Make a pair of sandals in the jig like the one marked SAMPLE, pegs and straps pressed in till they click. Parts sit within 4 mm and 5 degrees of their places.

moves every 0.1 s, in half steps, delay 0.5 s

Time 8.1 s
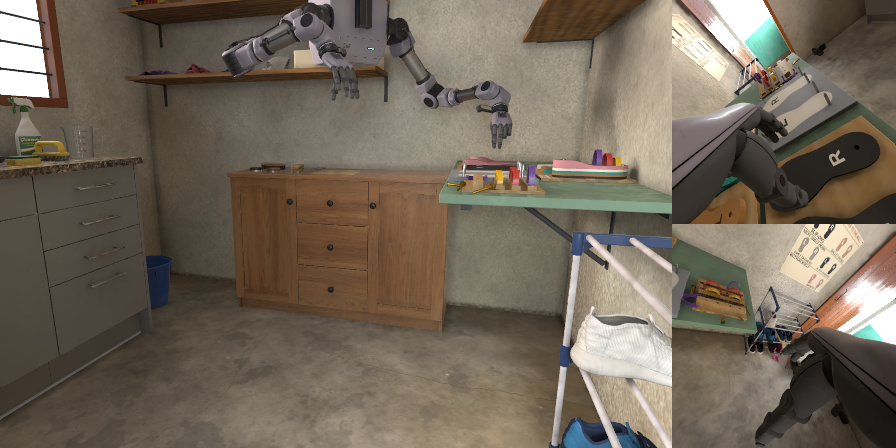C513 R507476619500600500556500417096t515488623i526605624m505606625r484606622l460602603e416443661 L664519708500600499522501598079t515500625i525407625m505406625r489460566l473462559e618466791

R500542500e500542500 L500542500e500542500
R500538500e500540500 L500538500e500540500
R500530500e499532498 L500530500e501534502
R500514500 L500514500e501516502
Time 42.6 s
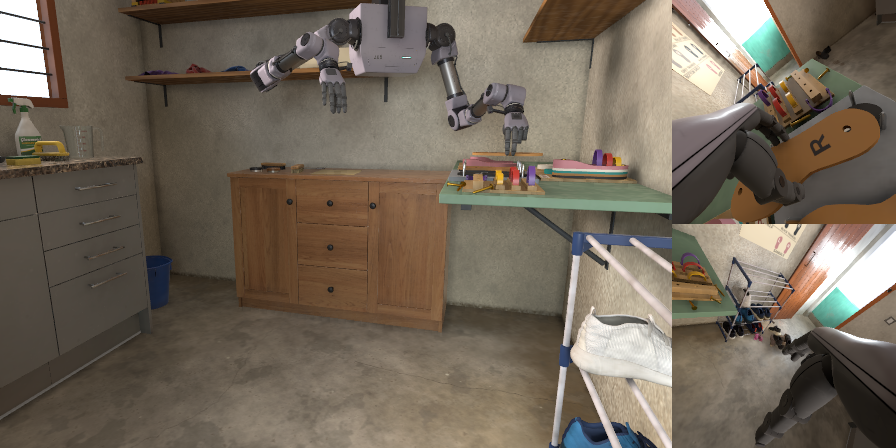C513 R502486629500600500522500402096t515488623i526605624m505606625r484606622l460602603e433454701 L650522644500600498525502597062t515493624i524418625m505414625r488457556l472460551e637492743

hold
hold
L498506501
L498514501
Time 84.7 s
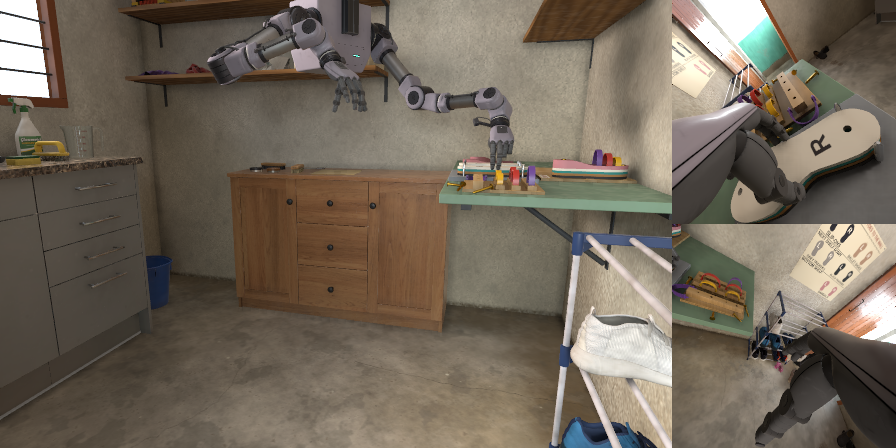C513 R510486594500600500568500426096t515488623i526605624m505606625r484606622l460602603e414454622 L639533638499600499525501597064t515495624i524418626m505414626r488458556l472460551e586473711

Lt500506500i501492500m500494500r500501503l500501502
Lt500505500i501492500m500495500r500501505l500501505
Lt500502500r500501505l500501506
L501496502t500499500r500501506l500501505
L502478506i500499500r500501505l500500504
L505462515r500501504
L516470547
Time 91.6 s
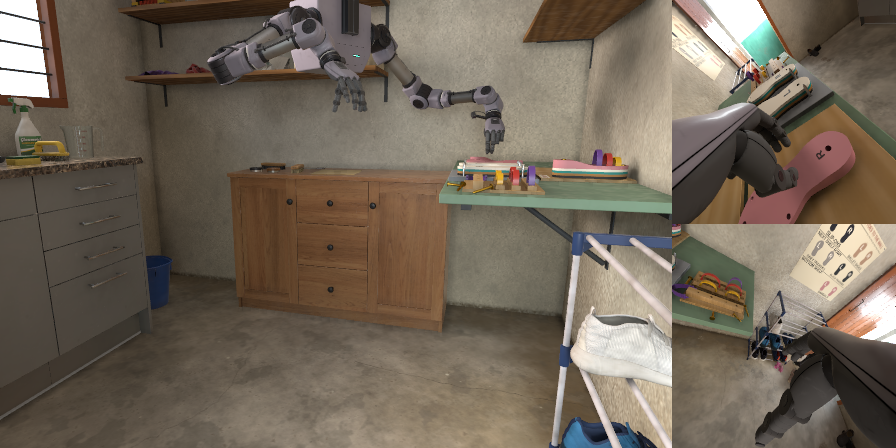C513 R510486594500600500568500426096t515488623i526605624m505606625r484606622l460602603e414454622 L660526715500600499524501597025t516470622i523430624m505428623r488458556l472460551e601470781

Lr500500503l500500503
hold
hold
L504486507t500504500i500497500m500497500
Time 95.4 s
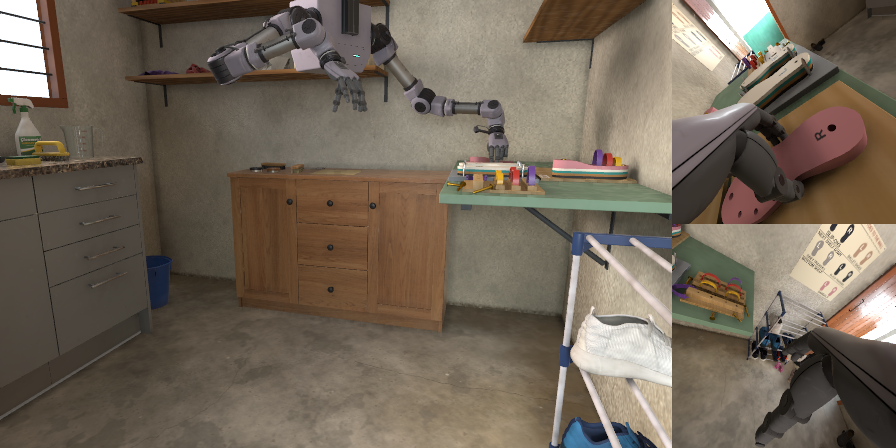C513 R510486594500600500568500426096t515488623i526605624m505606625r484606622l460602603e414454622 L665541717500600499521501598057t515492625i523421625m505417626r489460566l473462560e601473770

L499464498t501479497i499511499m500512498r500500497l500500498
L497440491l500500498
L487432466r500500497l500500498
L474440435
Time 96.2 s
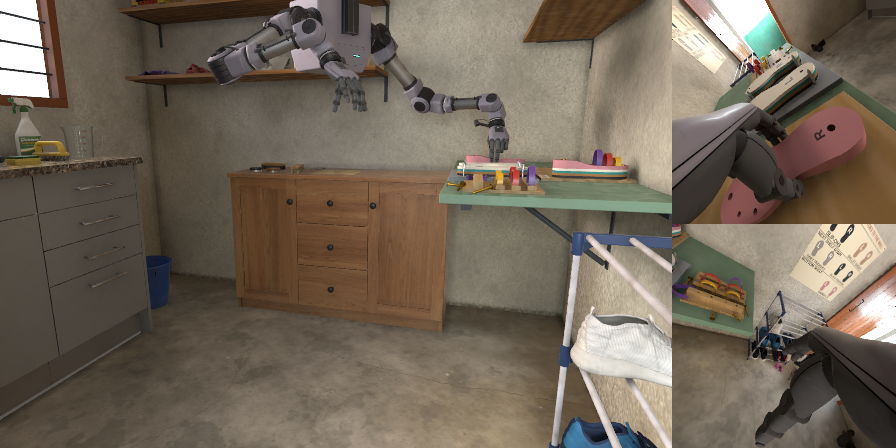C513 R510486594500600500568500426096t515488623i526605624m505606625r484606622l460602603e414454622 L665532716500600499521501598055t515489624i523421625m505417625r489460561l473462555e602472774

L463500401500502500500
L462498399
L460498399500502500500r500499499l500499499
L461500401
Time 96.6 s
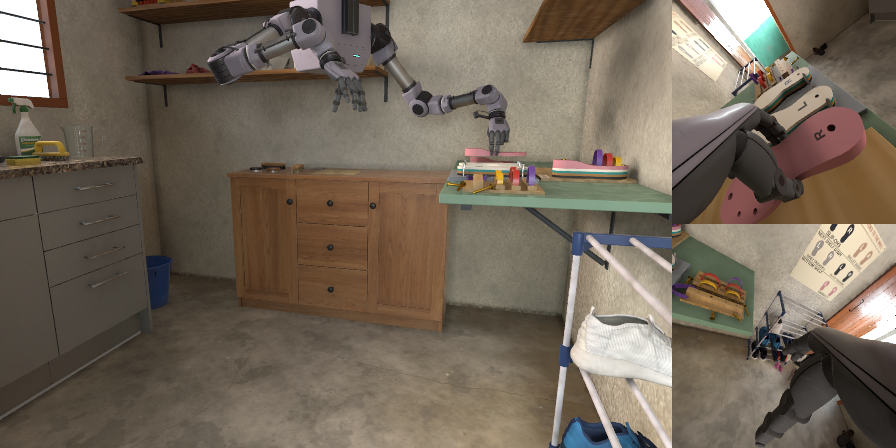C513 R510486594500600500568500426096t515488623i526605624m505606625r484606622l460602603e414454622 L656526694500600498522502598055t515489624i523421626m505417625r488459557l473461553e597478762

L463500401500502500500
L463500403
L461500401500502500500
L464498411
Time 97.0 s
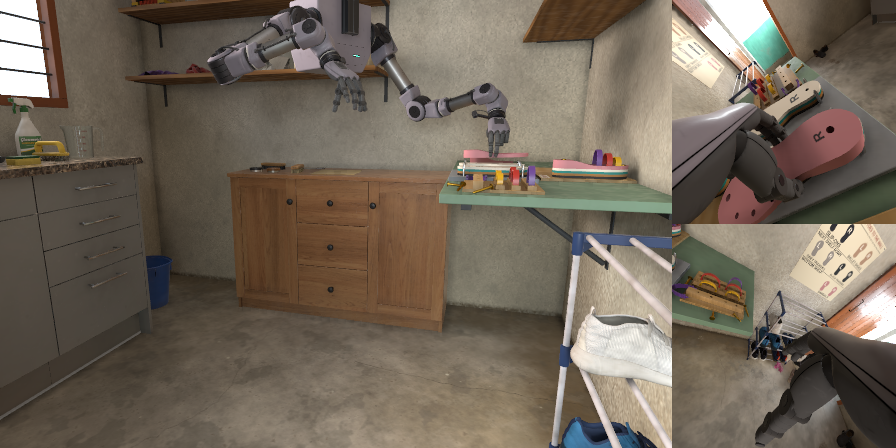C513 R510486594500600500568500426096t515488623i526605624m505606625r484606622l460602603e414454622 L649526674500600498523502597054t515489624i523421626m505418625r488458557l472461551e592482747

L472498429499502498500
L482500453
L491500478
hold
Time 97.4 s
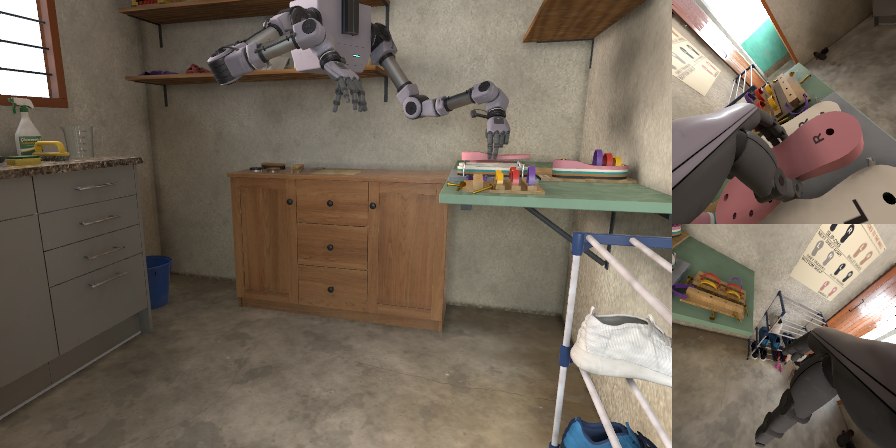C513 R510486594500600500568500426096t515488623i526605624m505606625r484606622l460602603e414454622 L639526650499600499524502597054t514489624i523422626m505418625r488457556l472460551e585480722

L500498500
hold
L500500500499500503500
L496504501500500506500
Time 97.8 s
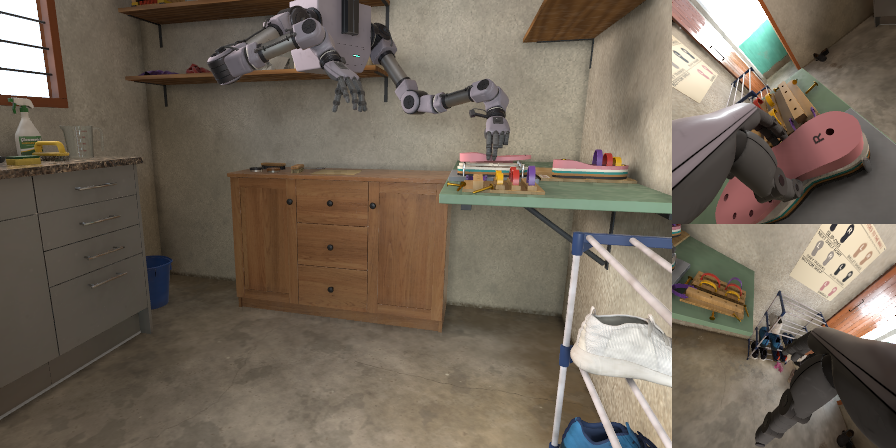C513 R510486594500600500568500426096t515488623i526605624m505606625r484606622l460602603e414454622 L635526639500600499525501597054t514489624i523422626m505418625r488457556l472460551e582477713

L495508504503500509500
L496508501
L500510500
L500520500
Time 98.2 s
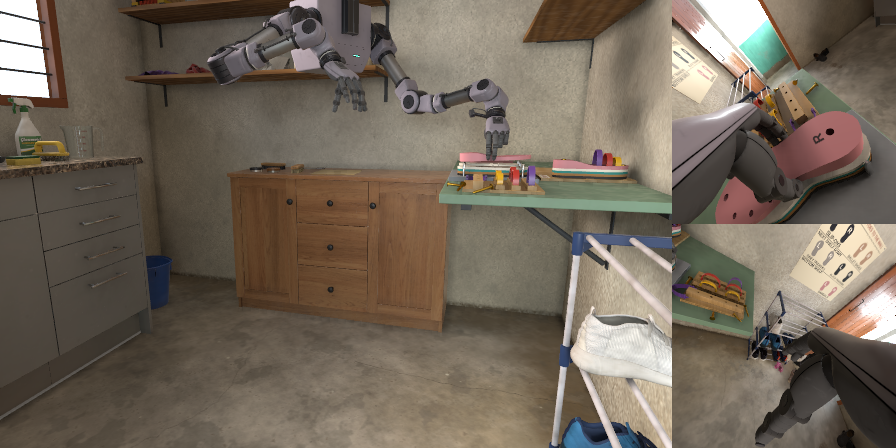C513 R510486594500600500568500426096t515488623i526605624m505606625r484606622l460602603e414454622 L635526639499600498525502597054t514489624i523422626m505418625r488457556l472460551e582477713

L500526500
L500516500
L500504500
hold
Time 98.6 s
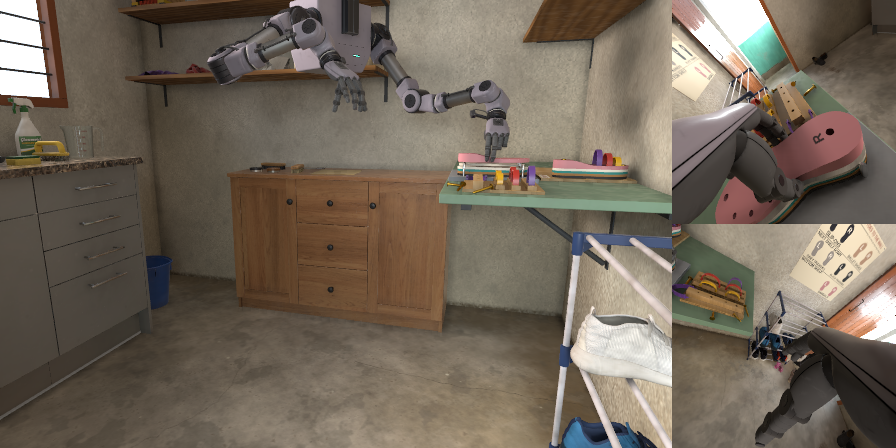C513 R510486594500600500568500426096t515488623i526605624m505606625r484606622l460602603e414454622 L634527639495600499525502597054t514489624i523422626m505418625r488457556l472460551e583476713

hold
L500500500t501486499i500506499m500507499
Lt500497500i500501500m500502500
Lt500501500i500499500m500499500
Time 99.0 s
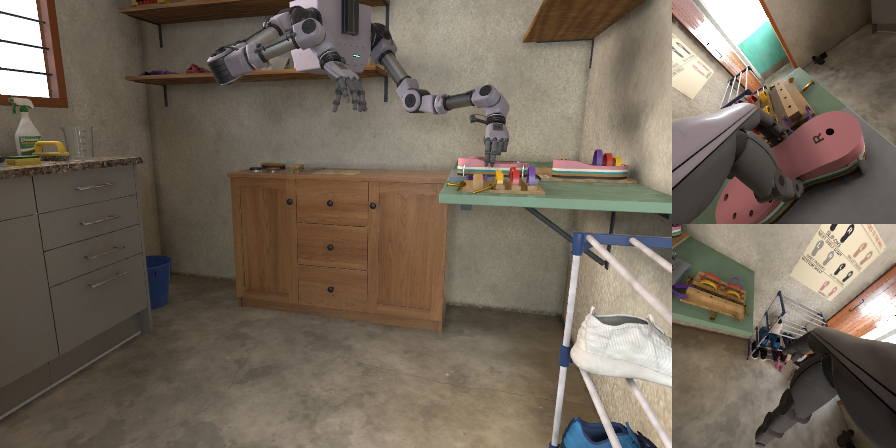C513 R510486594500600500568500426096t515488623i526605624m505606625r484606622l460602603e414454622 L634531639495600499525502597054t515489624i523422626m505418625r488457556l472460551e583476712

hold
Lt500501500i500499500m500499500
Li500499500m500499500
Lt500503500i500496500m500496500
Lt500507500i501491500m500493500r500501504l500501503
Lt501509500i501488500m500491500r500502506l500501504
Lt501506500m500494500r500503507l500501504
Lr500501505l500501505
Lr500500504
L500494500t500499500r500500503l500501504
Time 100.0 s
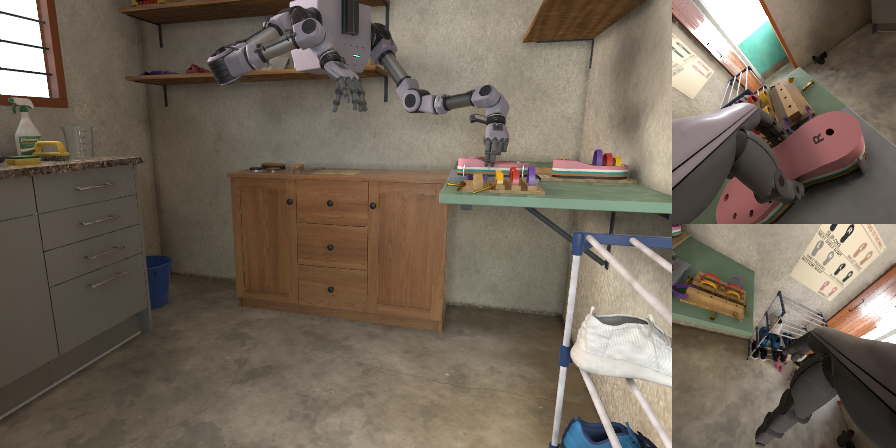C513 R510486594500600500568500426096t515488623i526605624m505606625r484606622l460602603e414454622 L634531639495600499525502597062t514493624i524418626m505414625r488457556l472460551e583476712

L500474500t500499500
L503460508
L512464530500498500500
L523474558498496501500
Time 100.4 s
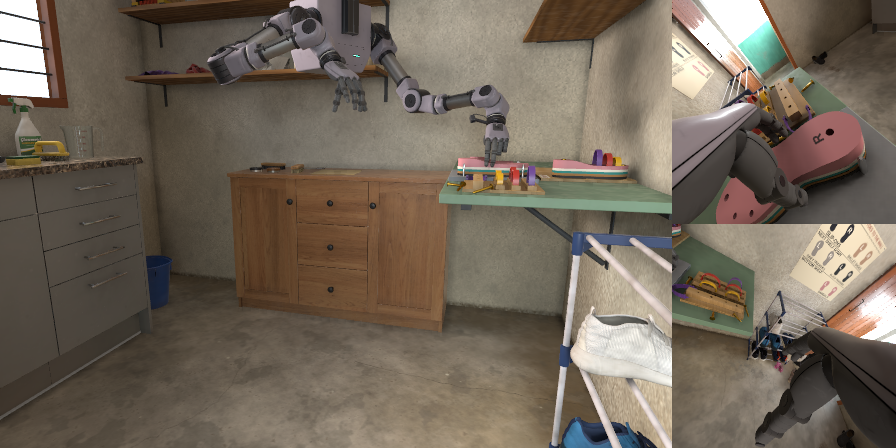C513 R510486594500600500568500426096t515488623i526605624m505606625r484606622l460602603e414454622 L634531639495600499525502597077t515500624i525407626m505407625r489460563l473461556e583476712

L532490584498494501500
L539502599499494503500
L540508602499494503500
L540508601498494501500
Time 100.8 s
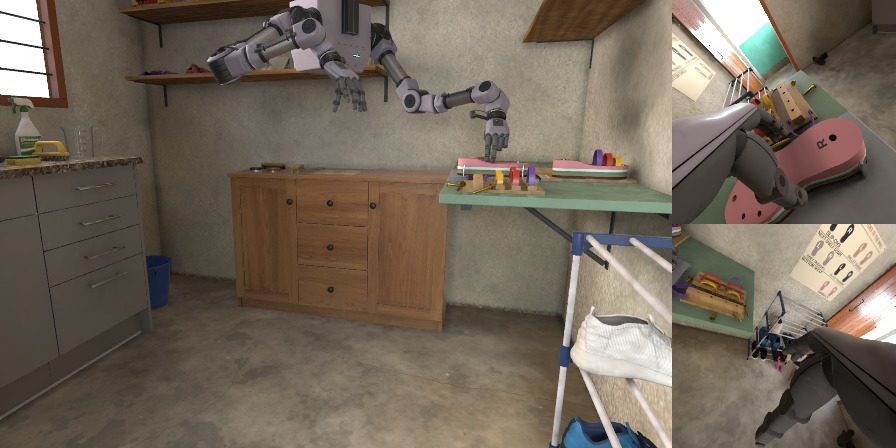C513 R510486594500600500568500426096t515488623i526605624m505606625r484606622l460602603e414454622 L634526640495600499525502597077t515499624i525407626m505407625r489460566l473462560e583476713

L541510604498492501500
L540508602498492501500
L540508602498494501500
L540508601496494501500
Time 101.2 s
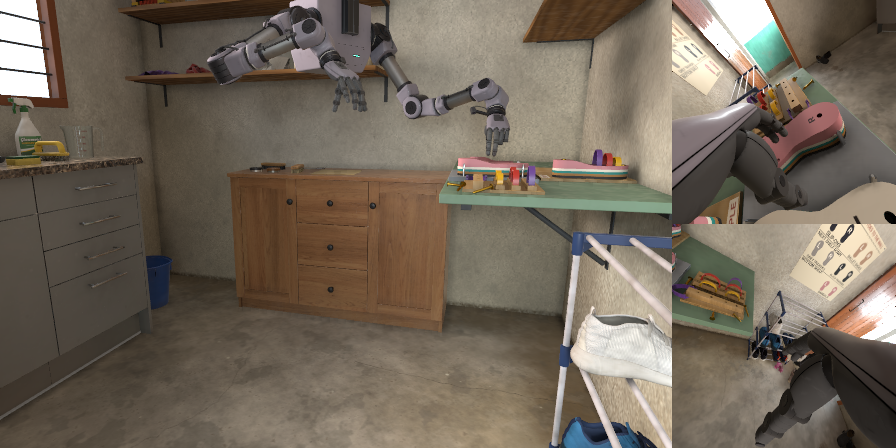C513 R510486594500600500568500426096t515488623i526605624m505606625r484606622l460602603e414454622 L642523659495600498521503598077t515499624i525407626m505407625r489460566l473462560e588482733

L540508601496494501500
L541508604498494501500
L540508602498494501500
L539506599498492501500
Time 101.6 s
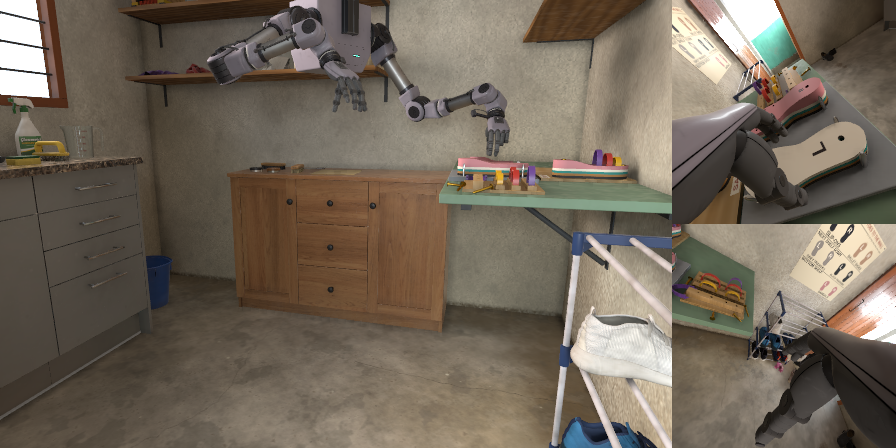C513 R510486594500600500568500426096t515488623i526605624m505606625r484606622l460602603e414454622 L649525679495600496515504599077t515499624i525407626m505407625r489460566l473462560e593482750

L540508602498492501500
L541508604498494501500
L539506599498494501500
L537506591498494501500
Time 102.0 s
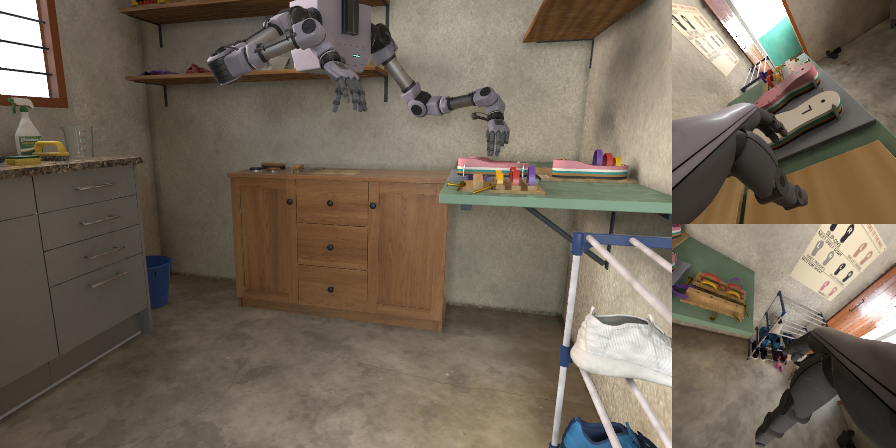C513 R510486594500600500568500426096t515488623i526605624m505606625r484606622l460602603e414454622 L659527704494600494511507599077t515499624i525407626m505407625r489460566l473462560e600473775

L529506575500494500500
L519504551
L508502523
hold
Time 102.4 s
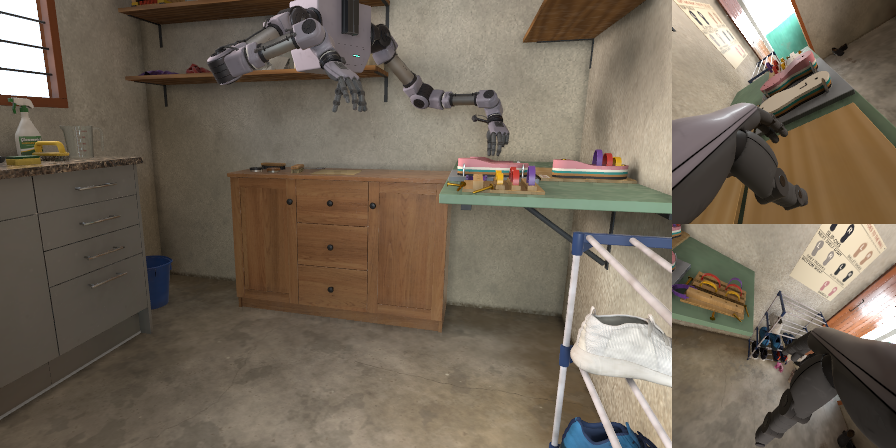C513 R510486594500600500568500426096t515488623i526605624m505606625r484606622l460602603e414454622 L668528726494599492505509599077t515499624i525407626m505407625r489460566l473462560e604463787

L500500500500500500500
hold
hold
B501501502
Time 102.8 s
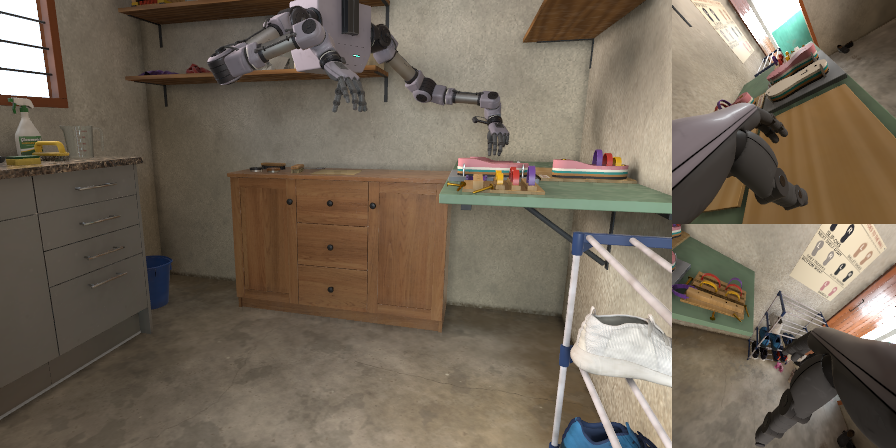C513 R510486594500600500568500426096t515488623i526605624m505606625r484606622l460602603e414454622 L673529740495599491502509600077t515499624i525407626m505407625r489460566l473462560e606459789

B507505512
L502500499 B516512528
B524519544
B530525556
B534529564
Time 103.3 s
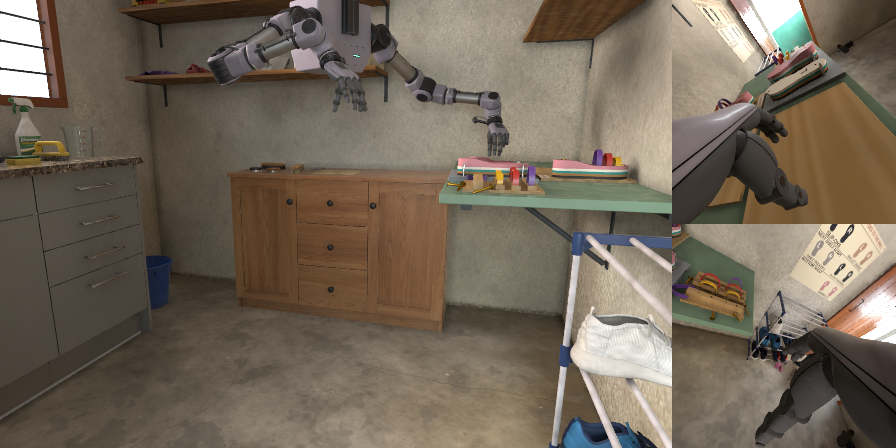C513 R510486594500600500568500426096t515488623i526605624m505606625r484606622l460602603e414454622 L674529741495599491502509600077t515499624i525407626m505407625r489460566l473462560e606459789

B535529565
B532527561
B527522552
B520516538
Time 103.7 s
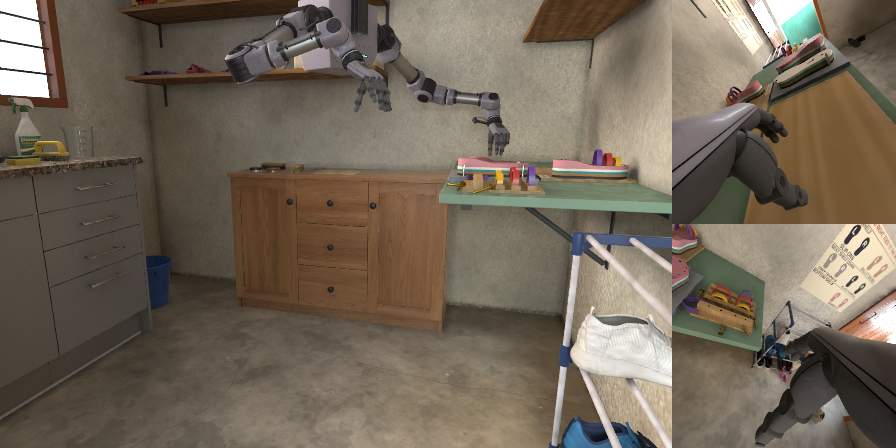C513 R532486595500600500575500434096t515488623i526605624m505606625r484606622l460602603e429454614 L681529756496599490492509599077t515499624i525407626m505407625r489460566l473462560e608459796

B511508519
hold
hold
hold
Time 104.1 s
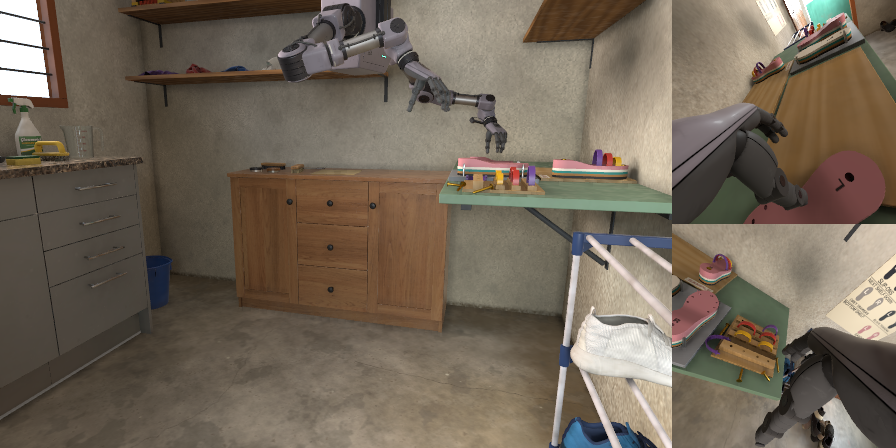C513 R580486603500600500587500451096t515488623i526605624m505606625r484606622l460602603e479454600 L691529793498599490471509595077t515499624i525407626m505407625r489460566l473462560e611459818

hold
hold
hold
hold
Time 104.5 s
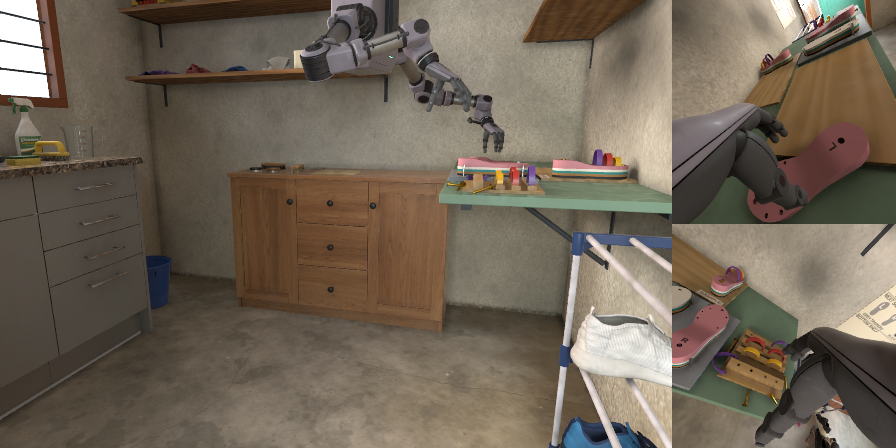C513 R587486605500600500589500454096t515488623i526605624m505606625r484606622l460602603e487454599 L692529799498599489468509594077t515499624i525407626m505407625r489460566l473462560e611459821

L497520503
L494538506
L494542502
L498536501
L501532502
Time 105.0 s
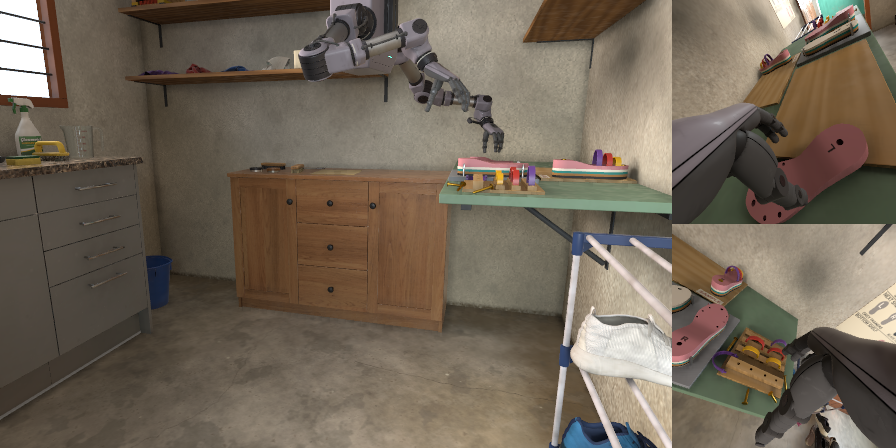C513 R586486605500600500589500454096t515488623i526605624m505606625r484606622l460602603e487454599 L691529798498599490468509594077t515499624i525407626m505407625r489460566l473462560e611459821

L501526502500500500500
L500516500
hold
L500500500
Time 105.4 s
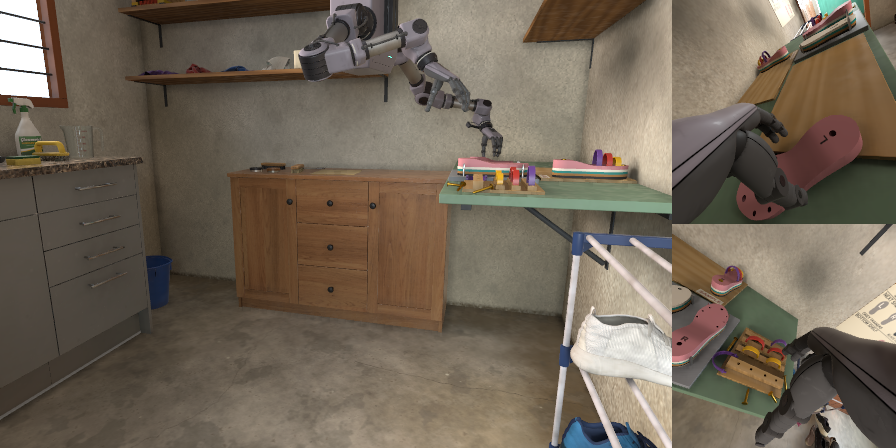C513 R586486605500600500589500454096t515488623i526605624m505606625r484606622l460602603e487454599 L690536799498599489468509594077t515499624i525407626m505407625r489460566l473462560e612462818

hold
Lt500498500i500501500m500502500
Lt500495500i500504500m500505500
Lt500492500i499508500m500508500
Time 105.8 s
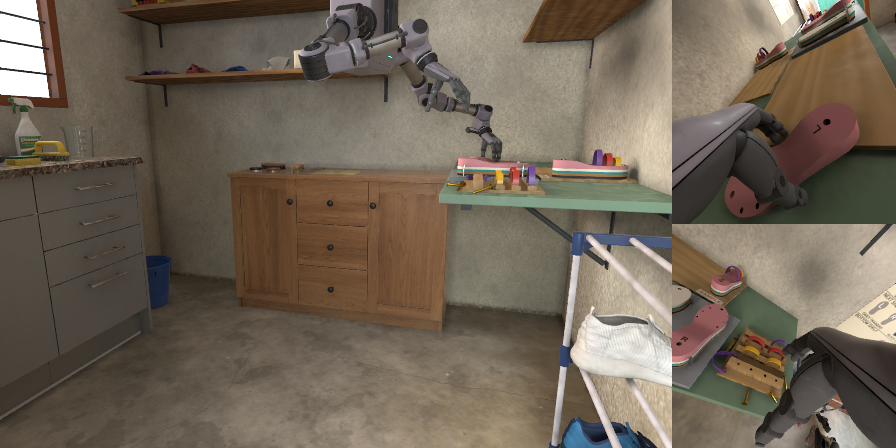C513 R587486605500600500589500454096t515488623i526605624m505606625r484606622l460602603e487454599 L690541799498599489468510594077t515499624i525407626m505407625r489460566l473462560e615464813

Lt500490500i499510500m500510500
Lt500489500i499511500m500511500
Lt500495500i499511500
Lt500502500i499511500m500499500
Lt500497500i500500499m500502499
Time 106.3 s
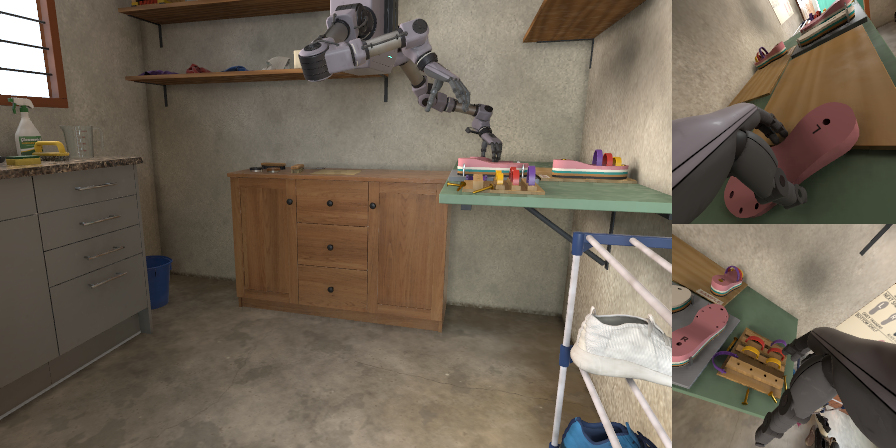C513 R587486605500600500589500454096t515488623i526605624m505606625r484606622l460602603e487454599 L690541799498599489468510594068t515495624i524411626m505412625r489460566l473462560e615464813

Lt501486499i500501499m500505498r500500498l500500498
Lt501476498i500504499m500509498r500500497
L500496500t501477497i499508499m500510498l500500497
L500472500i499511499m500512498r500500497
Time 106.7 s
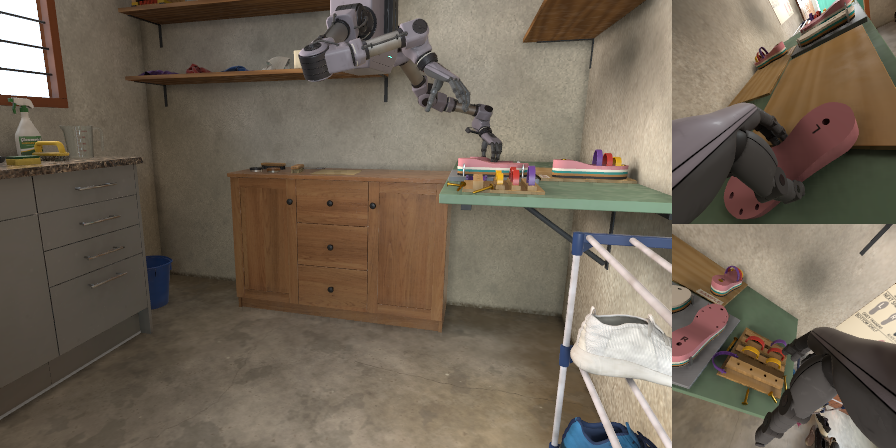C513 R587486605500600500589500454096t515488623i526605624m505606625r484606622l460602603e487454599 L690541799498599489468510594058t515493624i523422626m505418626r489460566l473462560e615464813

L499444496m500513498r500500497l500500498
L490430476500504500500l500500498
L480432448500508500500i499510499r500500497l500500498
L468458422502512499500
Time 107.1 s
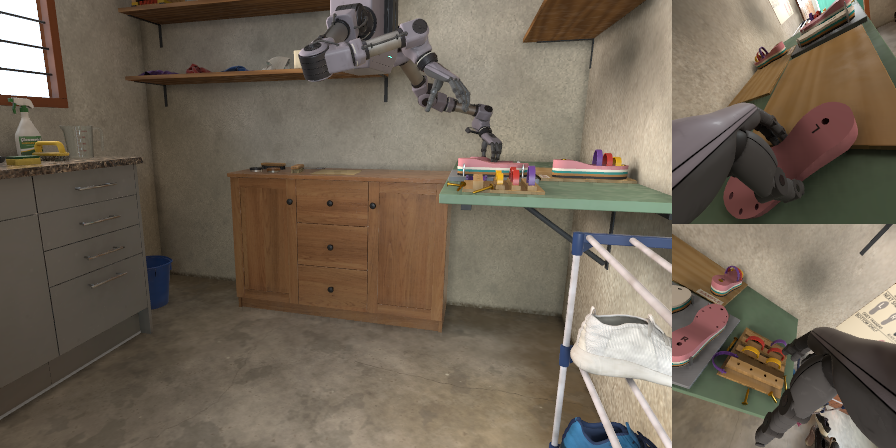C513 R587486605500600500589500454096t515488623i526605624m505606625r484606622l460602603e487454599 L690541799498599489468510594055t515489624i523421625m505417625r489460563l473462558e614464814

L461484408501514497500r500499497l500499498
L460496399499514498500
L463500403502514499500
L461500403502514499500r500499499l500499498
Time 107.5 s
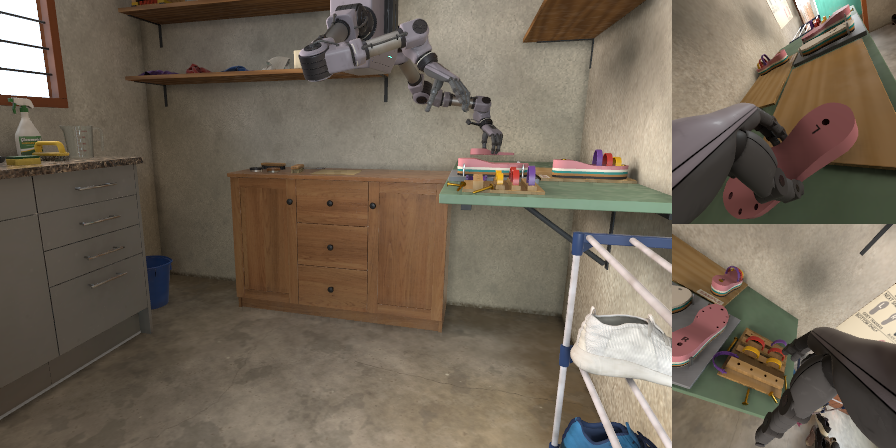C513 R587486605500600500589500454096t515488623i526605624m505606625r484606622l460602603e487454599 L689529796498599490470509595055t515490624i523422625m505418625r489460561l473462555e610460822

L460500399502516499500
L461500403502516499500
L461498403501514497500r500499499l500499499
L461498401501514497500
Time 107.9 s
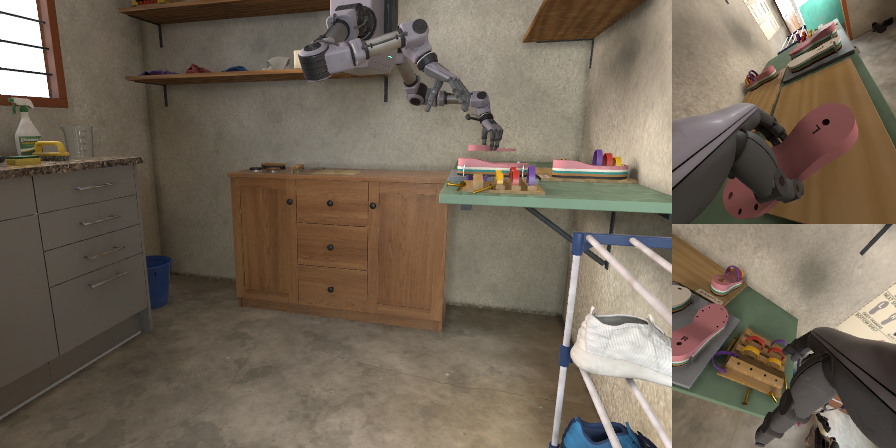C513 R587486605500600500589500454096t515488623i526605624m505606625r484606622l460602603e487454599 L680526773498600492481507598055t515490624i523422625m505418625r488459557l473461553e603464823

L459500402502514499500
L461500403502514499500
L461500403502516499500
L461498403504516499500
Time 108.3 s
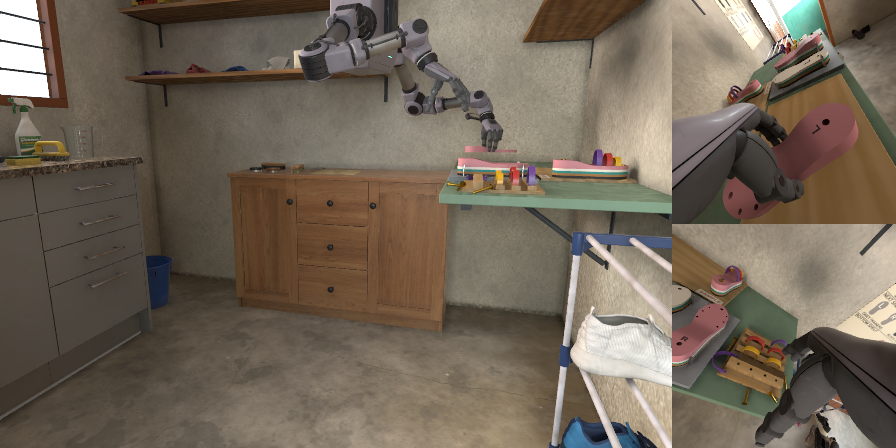C513 R587486605500600500589500454096t515488623i526605624m505606625r484606622l460602603e487454599 L672525754498600494491506599055t515490624i523422625m505418625r488458557l472460551e600473814

L463498407504514499500
L470500423502510499500
L478500448502508499500t502478498
L489500474
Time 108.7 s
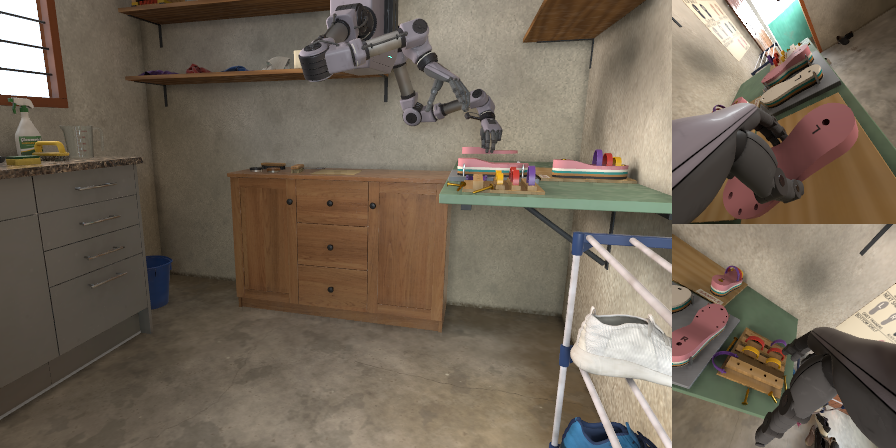C513 R587486605500600500589500454096t515488623i526605624m505606625r484606622l460602603e487454599 L662526730499600496504504600055t515490624i523422625m505418625r488457556l472460551e594489788

hold
hold
hold
B500499498
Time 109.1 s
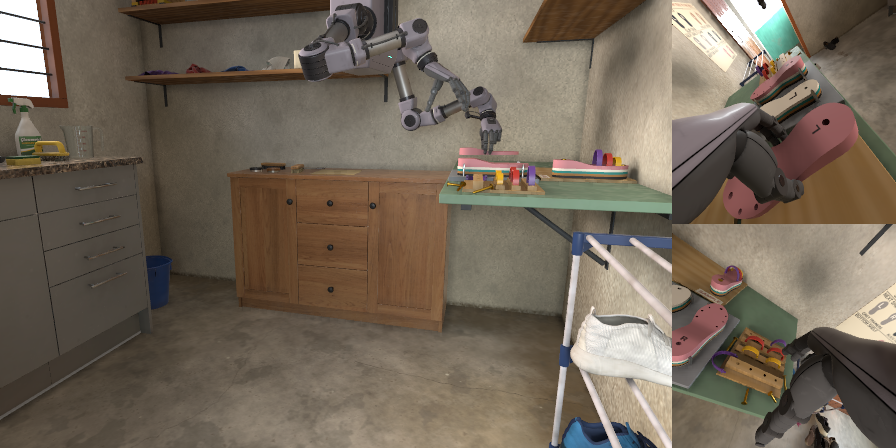C513 R586486605500600500589500454096t515488623i526605624m505606625r484606622l460602603e487454599 L656525715500600498512502599055t515490624i523422625m505418625r488457556l472460551e590493770

B502491489
B505477472
B507464457
B508459451
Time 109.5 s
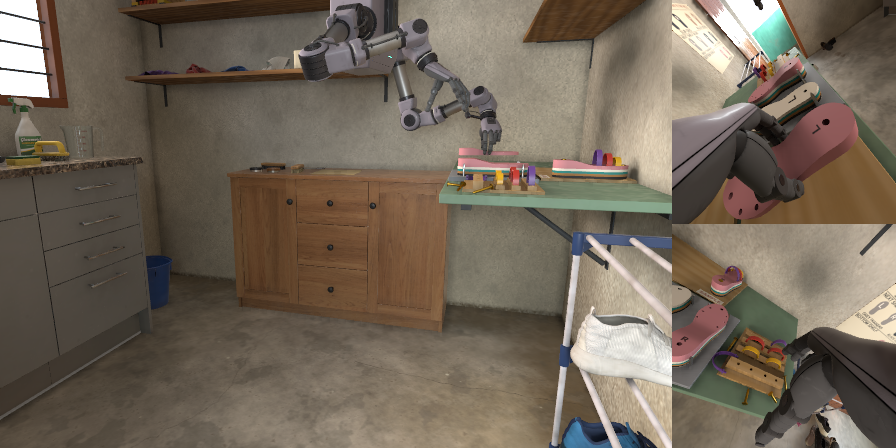C513 R587486605500600500589500454096t515488623i526605624m505606625r484606622l460602603e487454599 L655525713500600498513502599055t515490625i523422625m505418625r488457556l472460551e589493765

B507463456
B504477472
hold
hold
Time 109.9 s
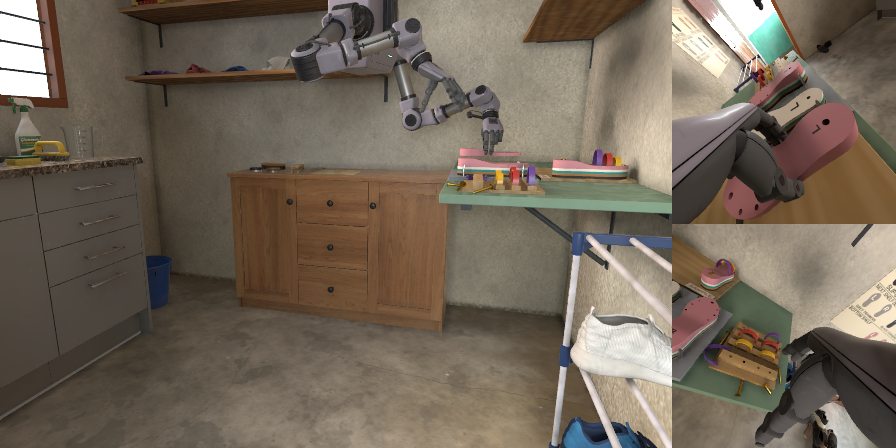C513 R578487597500600500586500449096t515488623i526605624m505606625r484606622l460602603e481454596 L653525700500600498518502598055t515490625i523422625m505418625r488457556l472460551e589493759

hold
hold
hold
hold
